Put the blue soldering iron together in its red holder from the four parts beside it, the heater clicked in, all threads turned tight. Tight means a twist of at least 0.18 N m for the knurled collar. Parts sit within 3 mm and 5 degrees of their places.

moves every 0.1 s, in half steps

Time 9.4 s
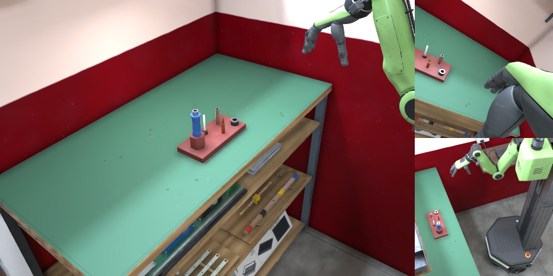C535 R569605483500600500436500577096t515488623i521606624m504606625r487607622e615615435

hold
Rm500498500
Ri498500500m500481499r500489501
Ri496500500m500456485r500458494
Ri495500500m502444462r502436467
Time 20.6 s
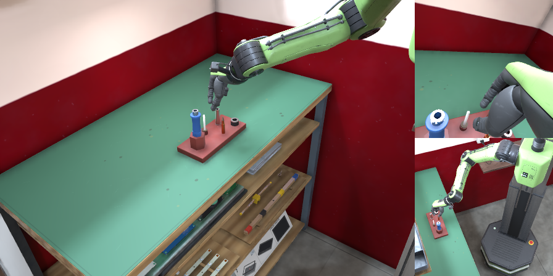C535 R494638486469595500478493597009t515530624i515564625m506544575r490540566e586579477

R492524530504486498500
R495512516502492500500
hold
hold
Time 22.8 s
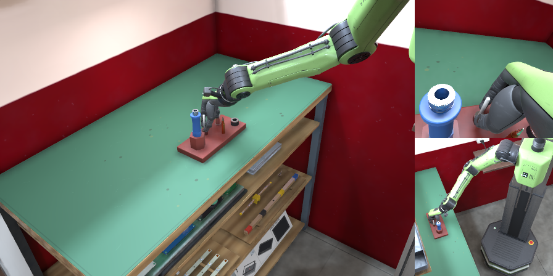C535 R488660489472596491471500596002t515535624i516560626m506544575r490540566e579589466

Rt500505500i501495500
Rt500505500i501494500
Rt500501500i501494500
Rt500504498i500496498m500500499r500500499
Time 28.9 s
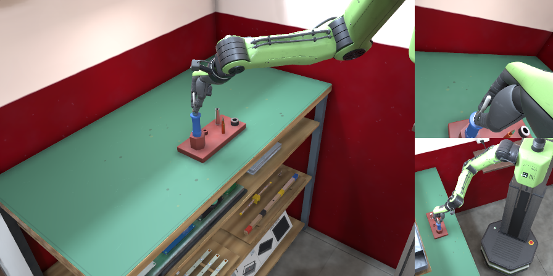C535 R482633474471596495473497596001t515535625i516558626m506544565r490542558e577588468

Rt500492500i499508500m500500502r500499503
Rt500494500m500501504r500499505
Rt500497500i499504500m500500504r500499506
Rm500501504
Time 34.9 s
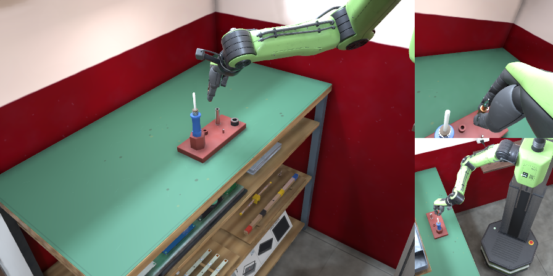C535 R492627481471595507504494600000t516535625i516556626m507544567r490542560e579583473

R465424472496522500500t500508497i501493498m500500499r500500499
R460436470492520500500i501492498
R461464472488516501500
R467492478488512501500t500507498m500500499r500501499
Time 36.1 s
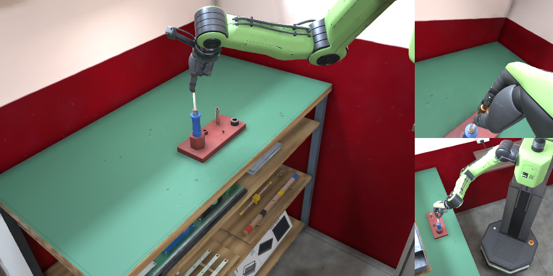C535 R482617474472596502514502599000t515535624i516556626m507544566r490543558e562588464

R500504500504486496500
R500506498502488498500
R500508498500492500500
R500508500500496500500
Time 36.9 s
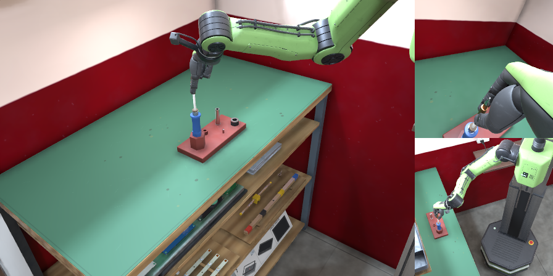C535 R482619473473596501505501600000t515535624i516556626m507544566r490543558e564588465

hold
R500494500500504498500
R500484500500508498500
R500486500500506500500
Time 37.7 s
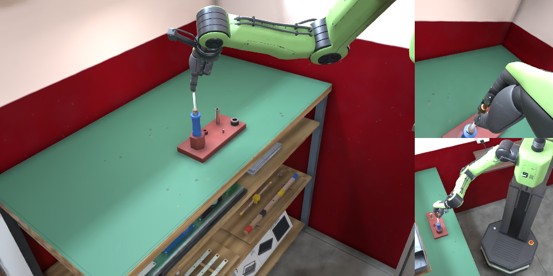C535 R482616474474596501509501600000t515536624i516556626m507544566r490543558e563588465

R500504500502490502500
R500506500502488502500
R500508500502490502500
R500508500502492502500
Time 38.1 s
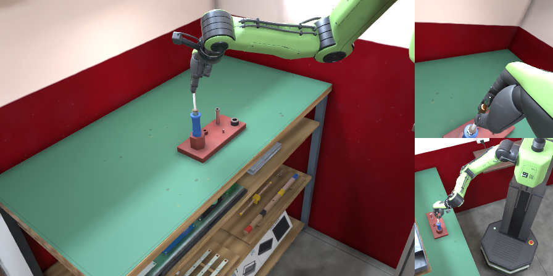C535 R482618474472596501501499600000t515536624i516556626m507544566r490543558e566588466

R500508500
R500508498500498500500
R500508498500498500500
hold
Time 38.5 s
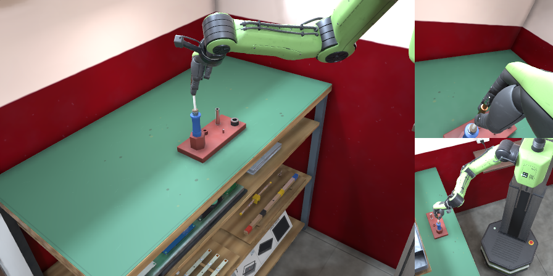C535 R482620474472596501498499600000t515536624i516556626m507544566r490543558e567588466

hold
hold
R500512500500494500500
R500524500500490500500
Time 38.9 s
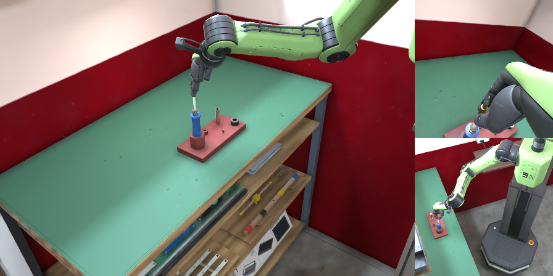C535 R482621474472596500496499600000t515536624i516556626m507544566r490543558e568588466

R502526500500490500500
R502524500500490500500
R500518500500492500500
R500512498t501505499i501494498
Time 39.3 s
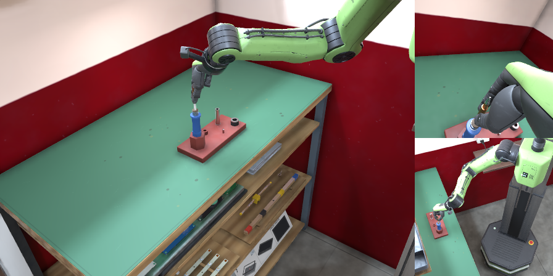C535 R482626474472596498489499599000t515536624i516556626m507544566r490543558e571588467

R500504498500498500500t500502499i500498499
Rt500499500i500501500
R500500500t500498500i500502500
Rt500497500i500503500
Rt500496500i499504500
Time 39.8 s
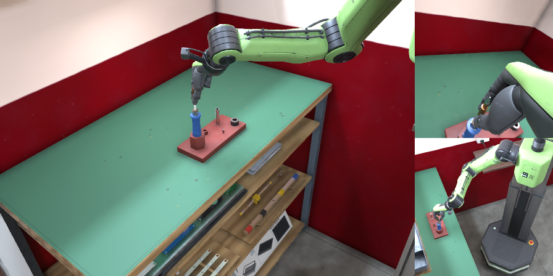C535 R482626474472596498488499599002t515533624i516558626m507544566r490543558e571588466

Rt500493500i499509499m500499503r500499503
Rt500496500i499507499m500498504r500499505
Rm500498504r500498506
Rm500499503
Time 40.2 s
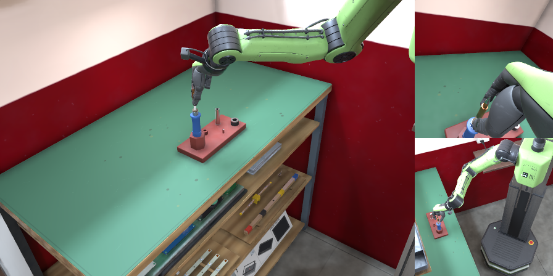C535 R482626474472596498488499599010t515528624i515565625m507542570r490541563e571588466

Rm500500502r500499503
Rm500500502
Ri500499500
Ri500499500m499501502
hold
R500496500
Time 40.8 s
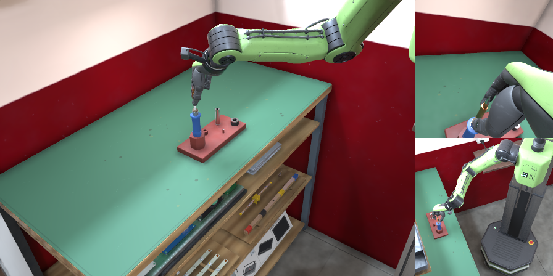C535 R482626474472596498488499599011t515528624i515566625m506542573r490540566e571588466

R506476500504500500500m500501501
R516458503508500500500t500498500i500502500m500501501
R529476521510500501500
R538508538510498505500
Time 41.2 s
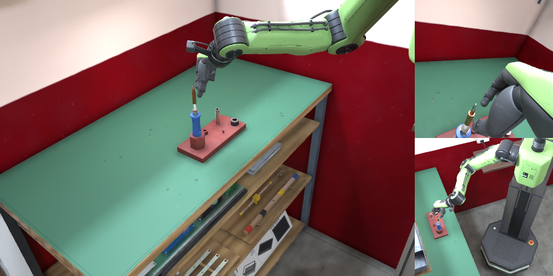C535 R486621476472596503489493599013t515527624i515567625m506543574r490540566e573585471

R541538552508498506500
R541554558504498504500
R541560560502498504500
R541560560500498504500
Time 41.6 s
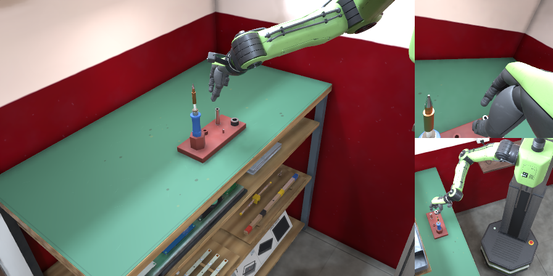C535 R496633490468594507487489599014t514526624i515568625m506543574r490540566e584576479

R539558560498498504500
R537556556496500504500
R532546546496500502500
R524530533496498502500
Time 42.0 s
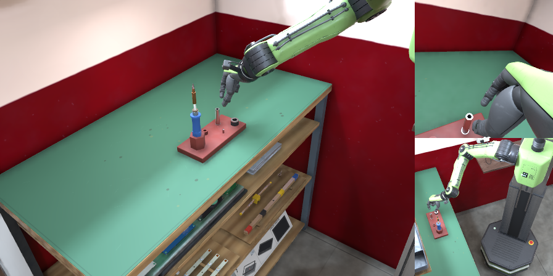C535 R502643500466594504487491599014t514526624i515568625m506543574r490540566e589570483

R511514517
hold
hold
R500500498
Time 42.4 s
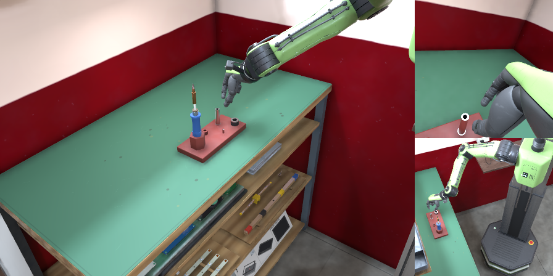C535 R504645503465594503486492599014t514526624i515568625m506543574r490540566e590569484

R498504498
R490528499496502498500
R480554499492502498500
R478560497492500498500
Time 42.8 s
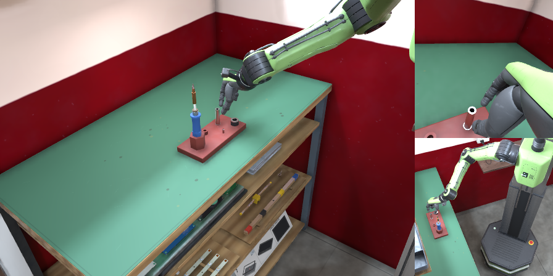C535 R501653502466594499487496599014t514526624i515568625m506543574r490540566e589576479

R480552499492500500500
R484540499494500500500
R490528499
R494514500498500500500
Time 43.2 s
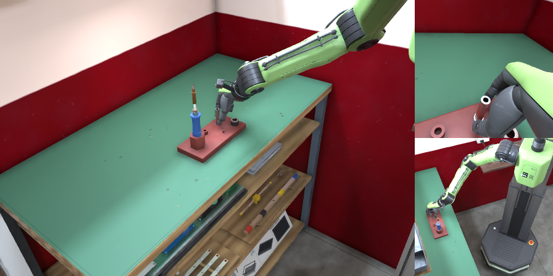C535 R498661502466594496486500599014t514526624i515568625m506543574r490540566e584584472

R498504500
hold
Rt501505500i500496500
Rt501506500
Ri500495500
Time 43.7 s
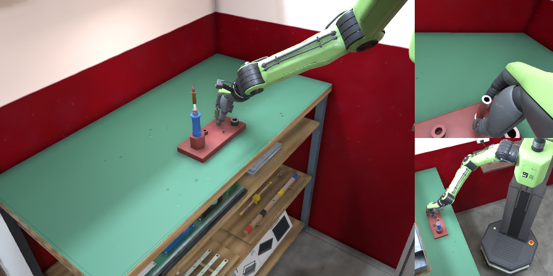C535 R498662502466594495487500599010t515529624i515565625m506543574r490540566e584584472

Rt500504500i500495500
Rt499504500i500495500
Rt500504500i501495500
Rt500505500i501495500
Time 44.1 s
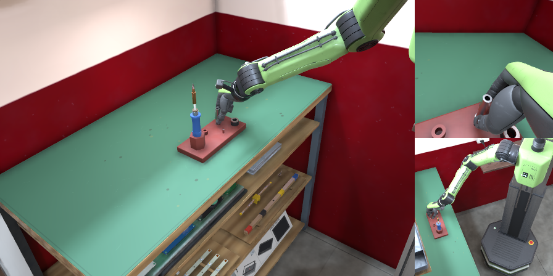C535 R498662502466594495487500599003t515534625i516560626m506543574r490540566e584584472

Rt500502499i500497499
Rt501506498i501494498m500500498r500500498
Rt501507497i501493497m500500497r500500497
Rt501509498i501493498
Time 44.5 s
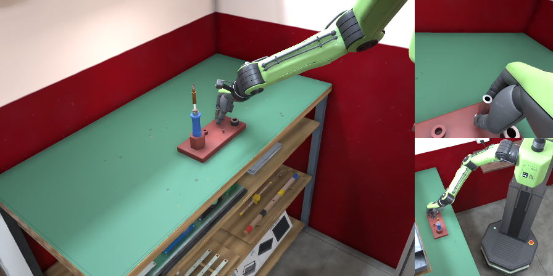C535 R498662502466594495487500599002t515534624i516559625m506544572r490540564e584584472

Rm500500497r500500497
Rm500500497r500500497
Rm500500497
Ri501492498m500500497r500501497
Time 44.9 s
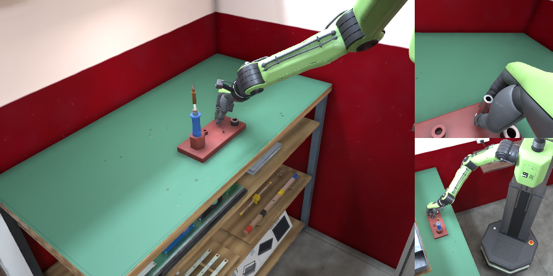C535 R498662502466594495487500599001t515535625i516559626m506544569r490540561e584584472

R500496500
R500478498502500500500m500500497r500501498
R500458496506500500500
R495444488506502500500m500501497r500501499
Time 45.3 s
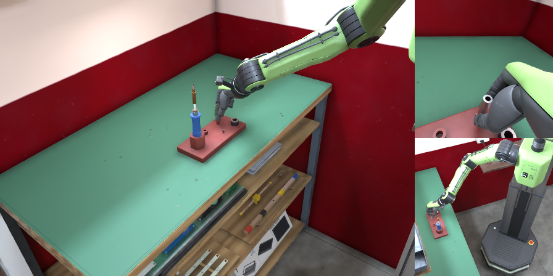C535 R498659502466594497487499599001t515535625i516559626m506544566r490541558e585582474

R489436479506506502500t501505498i501495498m500500499
R482422467506510502500m500500501r500500501
R478412457508514500500
R476408453508514500500t501507498i501494498
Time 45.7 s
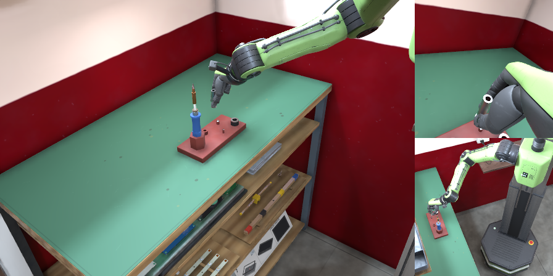C535 R494640495465594505494493600002t515534624i516559625m506544566r490542559e584578478

R476408453506514500500
R474408455504516500500t501508498i501493498m500500499r500500499
R474408455502516500500r500501499
R472412453498514500500
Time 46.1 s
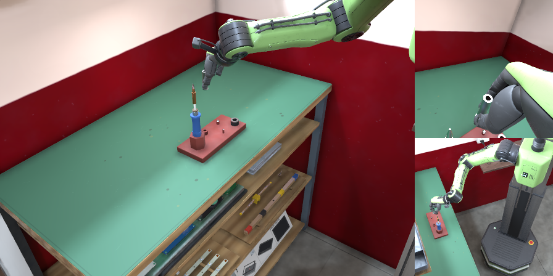C535 R489620486466593511505490599001t515535624i516559625m506544566r490542558e576580476

R472420451492514500500m500500499r500501499
R472454451486512501500
R474486455484508501500
R485500475490504501500t500506498
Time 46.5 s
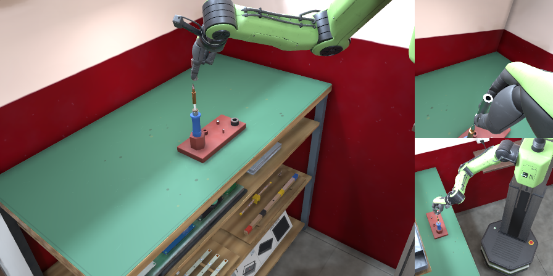C535 R483609475467594506514498599001t515535624i516559626m506544565r490543557e564585468

Rt500504499i500495499m500500501r500499501
Rm500500502r500499502
hold
R500500498m500500502
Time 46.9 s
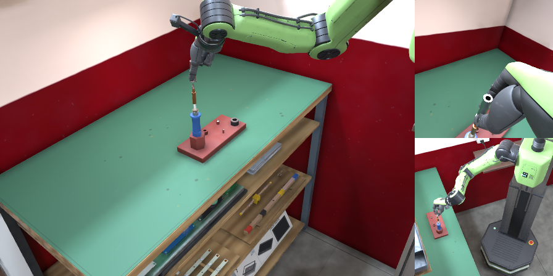C535 R483609474466594505515500599002t515534624i516559626m506544566r490542559e563586467

R498502496502494500500
R498506496502486496500
R496512498503480490500
R494520498503478482500
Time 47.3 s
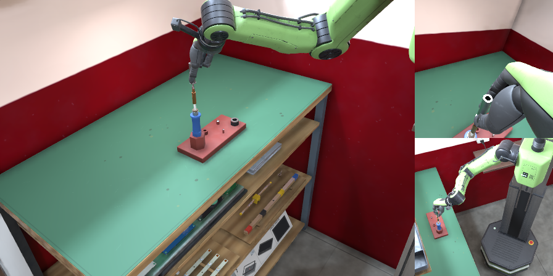C535 R482610473468595504508498600002t515534624i516559626m506544567r490542559e564586467

R492524498501480476500
R490524499499482476500
R492520498499486484500
R494514500500490494500
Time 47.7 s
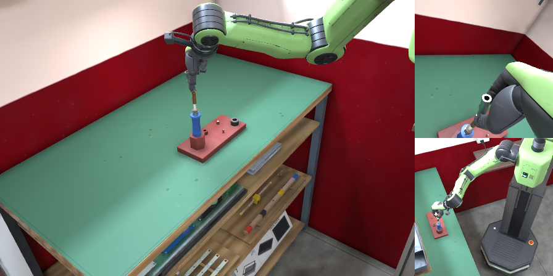C535 R481616473485599501491498600002t515534624i516559626m506544567r490542559e561588464

R498510500500494500500
R500510500500496500500
R502508498500498504500
R502508498498502508500
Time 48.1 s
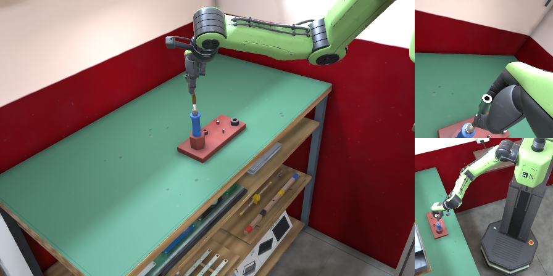C535 R481618473484599500488498599002t515534624i516559626m506544567r490542559e562588464

hold
hold
R500500500500500500500
hold
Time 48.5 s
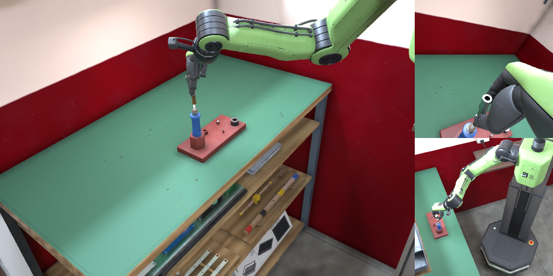C535 R481619473482598500489498599002t515534624i516559626m506544567r490542559e563588465

hold
R502502500500502506500
R506508500499504514500
R508516502499500518500
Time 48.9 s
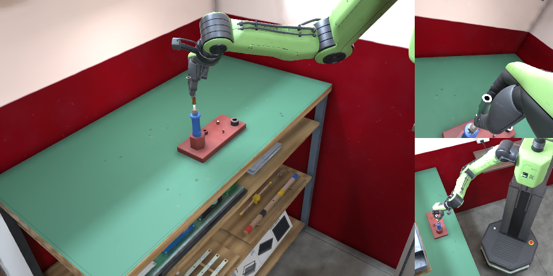C535 R481620473475597500491498600002t515534624i516559626m506544567r490542559e566588466

R510524501499496520500
R508528500497492514500
R504530500498488508500
R500532500500486502500
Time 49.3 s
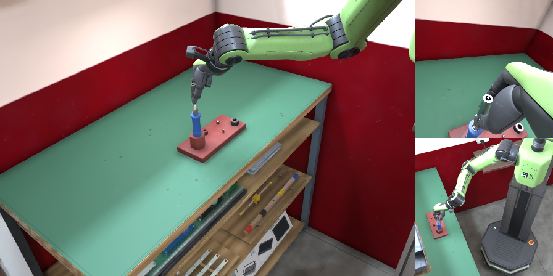C535 R482625473467594497485498599002t515534624i516559626m506544567r490542559e574587469

R500532500500486500500
R500524498500490500500
R500516498500494500500t501504499i501496499r500500501
Rt500501500i500499500
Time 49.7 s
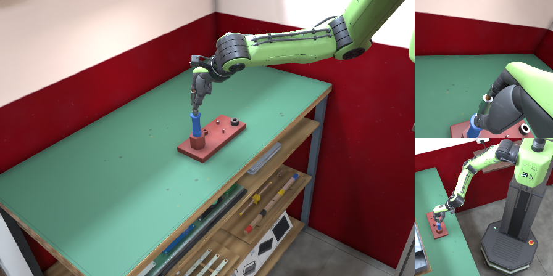C535 R482631473468594495477498597002t515534624i516559626m506544567r490542560e576587468

Rt500499500i500501500r500500499
R500500500t500498500i500502500r500500499
Rt500496500i500503500
Rt500495500i499505500
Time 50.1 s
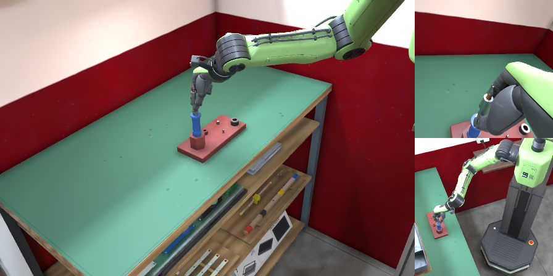C535 R482631473468594495477498597006t515531625i516562626m506544568r490542559e577587468

Rt500494500i499507500m500500502r500499503
Rm500499504r500499505
Rr500499505
Rm500499504r500499504
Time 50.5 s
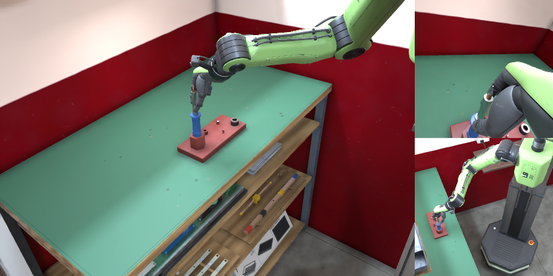C535 R482631473468594495477498597014t515527624i515568626m507543571r490541564e577587468

Ri500500499m500500502
Rm500500502
Rr500500501
Rm500500501
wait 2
R510474501504500502500
R522454505510498503500t500495500i500505500
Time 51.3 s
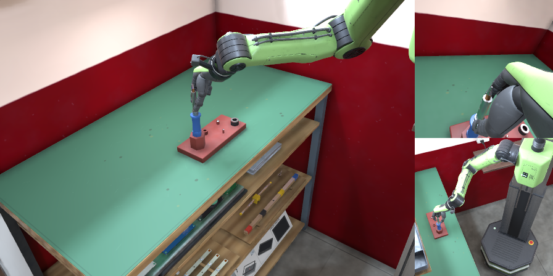C535 R483629474467594496477496597014t515526624i515567625m507543574r490540566e577586470

R541474524512494503500t500494500i500506500
R558508543512490503500
R565534555506486502500
R563548559500484500500
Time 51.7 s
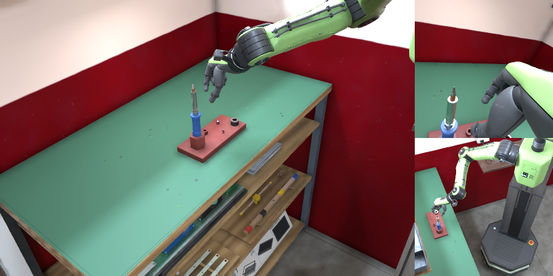C535 R494629482465594501471488595022t515521624i515573625m507543574r490540566e587570483

R563552561494484498500
R563552561486486497500
R565552563480486493500
R563550561475486489500
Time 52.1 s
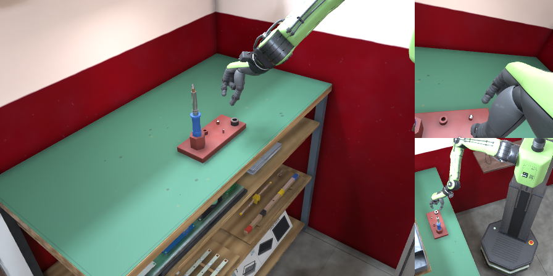C535 R506639494467594490461496592023t515521624i515573625m507543574r490540566e587547494

R551540552479488489500
R538528536486492493500
R521514519494496496500
hold
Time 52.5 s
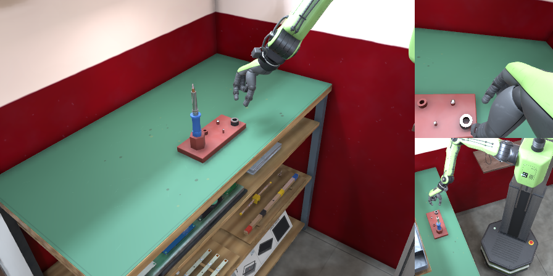C535 R516647504474593475454511588023t515521624i515573625m507543574r490540566e585541496

hold
hold
hold
hold
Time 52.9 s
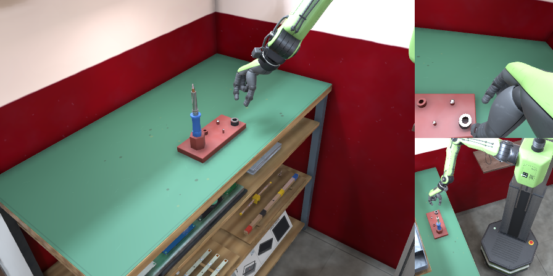C535 R516647504474593475454510588023t515521624i515573625m507543574r490540566e585541496

R498512496506500504500
R492528492512500507500
R486546491512500507500
R481556489510500505500
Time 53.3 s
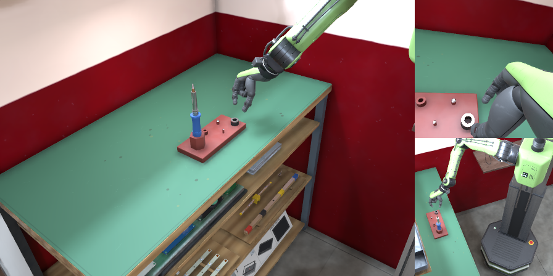C535 R515651503471594481454504589023t515521624i515573625m507543574r490540566e594556490

R481550489
R484536493
R488526497
R492522496
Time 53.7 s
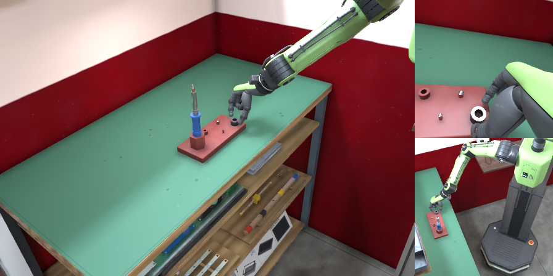C535 R512661501470594484454500589023t515521624i515573625m507543574r490540566e596571482

R496512498
hold
hold
Rt500505500i500497500
Rt500506500i500496500
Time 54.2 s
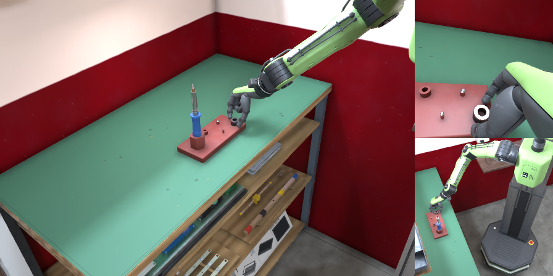C535 R511663501469594484454500589022t515521624i515573625m507543574r490540566e595573480

hold
Rt500505500i500496500
Rt500504500i500496500
Rt500504500i500496500
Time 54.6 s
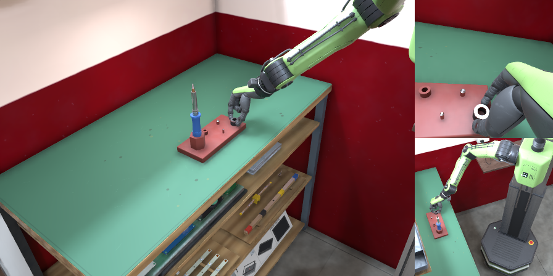C535 R511663501469594484454500589014t515527624i515569625m507543574r490540566e595573480

Rt500504500i500496500
Rt500501500i500499500
Rt501505498i501495499m500500499r500500499
Rt501510497i501490498m500500497r500500497
Rt501513496i501488496
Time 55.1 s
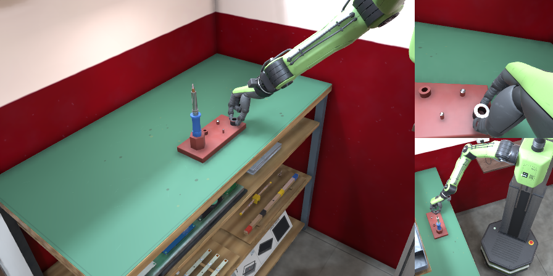C535 R511663501469594484454500589010t515530624i516567625m507543573r490540566e595573480

Rt501511497m500500497r500500497
Rt501513497i502488497m500500497r500500497
Rm500500497
Rm500500497r500500497
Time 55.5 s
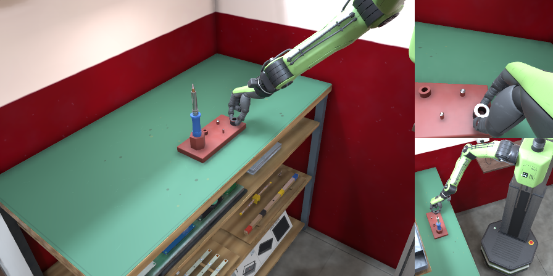C535 R511663501469594484454500589009t515531624i515566625m507543569r490540561e595573480

R498496500
R498480500502500500500m500500497r500501497
R498462498502502500500
R494450490502506500500t500512496i501487496m500500497r500501498
